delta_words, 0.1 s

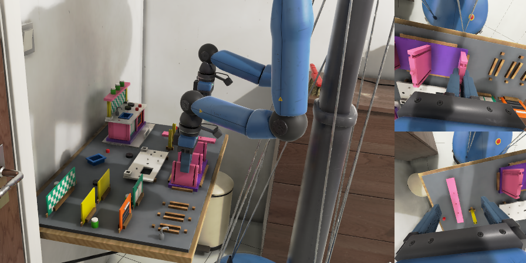R 69 620 1631, 0 100 0, -20 0 -98, 94. L 9 686 1277, -4 100 1, -18 0 -98, 11. Base. Camera 1536, 3 40 92, 100 -7 0

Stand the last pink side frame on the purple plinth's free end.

R right 0 L right 1 near 1 tipaway 0 close 11 B500500500
